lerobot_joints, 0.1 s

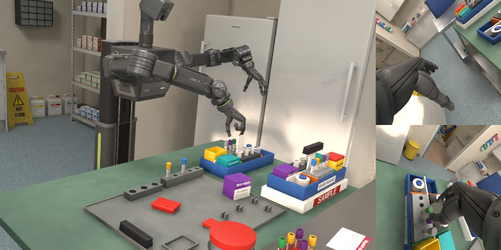R joints 104 32 -114 93 83 -38 28, 589 -58 125, 2 1 -100, 77 64 2, 18, tips 13 18 104, 12 61 105, 5 37 63, -8 34 55, -18 33 50. L joints 128 87 -113 123 78 -72 38, 457 359 229, 0 0 -100, -100 0 0, 81, tips 13 10 103, 18 -89 104, 3 -90 105, -11 -90 102, -24 -88 86. Torso joints 727. Base. Camera 1240 -1399 552, -53 81 -27, 82 57 9
{"right_j1.pos": 103.6, "right_j2.pos": 32.3, "right_j3.pos": -113.9, "right_j4.pos": 93.4, "right_j5.pos": 82.6, "right_j6.pos": -37.6, "right_j7.pos": 28.0, "right_grip.pos": 23, "right_thumb_x.pos": 12.6, "right_thumb_y.pos": 17.8, "right_thumb_z.pos": 104.4, "right_index_x.pos": 12.5, "right_index_y.pos": 60.9, "right_index_z.pos": 105.1, "right_middle_x.pos": 5.5, "right_middle_y.pos": 36.7, "right_middle_z.pos": 63.0, "right_ring_x.pos": -8.3, "right_ring_y.pos": 33.6, "right_ring_z.pos": 55.1, "right_little_x.pos": -18.1, "right_little_y.pos": 32.9, "right_little_z.pos": 49.9, "left_j1.pos": 128.2, "left_j2.pos": 87.1, "left_j3.pos": -113.2, "left_j4.pos": 122.6, "left_j5.pos": 77.8, "left_j6.pos": -71.6, "left_j7.pos": 37.5, "left_grip.pos": 100, "left_thumb_x.pos": 12.6, "left_thumb_y.pos": 10.4, "left_thumb_z.pos": 103.3, "left_index_x.pos": 17.7, "left_index_y.pos": -89.1, "left_index_z.pos": 104.2, "left_middle_x.pos": 3.4, "left_middle_y.pos": -89.6, "left_middle_z.pos": 105.2, "left_ring_x.pos": -10.5, "left_ring_y.pos": -90.1, "left_ring_z.pos": 102.1, "left_little_x.pos": -23.7, "left_little_y.pos": -87.9, "left_little_z.pos": 85.7, "t1.pos": 726.8, "forward.pos": 0.0, "left.pos": 0.0, "turn_left.pos": 0.0}

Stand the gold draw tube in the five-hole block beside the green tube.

{"right_j1.pos": 107.9, "right_j2.pos": 39.5, "right_j3.pos": -114.1, "right_j4.pos": 97.1, "right_j5.pos": 87.8, "right_j6.pos": -39.8, "right_j7.pos": 22.3, "right_grip.pos": 24, "right_thumb_x.pos": 12.7, "right_thumb_y.pos": 17.2, "right_thumb_z.pos": 104.3, "right_index_x.pos": 12.4, "right_index_y.pos": 61.2, "right_index_z.pos": 105.0, "right_middle_x.pos": 5.4, "right_middle_y.pos": 36.8, "right_middle_z.pos": 63.2, "right_ring_x.pos": -8.3, "right_ring_y.pos": 33.7, "right_ring_z.pos": 55.4, "right_little_x.pos": -17.9, "right_little_y.pos": 32.9, "right_little_z.pos": 50.1, "left_j1.pos": 128.3, "left_j2.pos": 87.2, "left_j3.pos": -113.1, "left_j4.pos": 122.8, "left_j5.pos": 77.8, "left_j6.pos": -71.7, "left_j7.pos": 37.6, "left_grip.pos": 100, "left_thumb_x.pos": 12.6, "left_thumb_y.pos": 10.4, "left_thumb_z.pos": 103.3, "left_index_x.pos": 17.7, "left_index_y.pos": -89.1, "left_index_z.pos": 104.2, "left_middle_x.pos": 3.4, "left_middle_y.pos": -89.6, "left_middle_z.pos": 105.2, "left_ring_x.pos": -10.5, "left_ring_y.pos": -90.1, "left_ring_z.pos": 102.1, "left_little_x.pos": -23.7, "left_little_y.pos": -87.9, "left_little_z.pos": 85.7, "t1.pos": 726.7, "forward.pos": 0.0, "left.pos": 0.0, "turn_left.pos": 0.0}
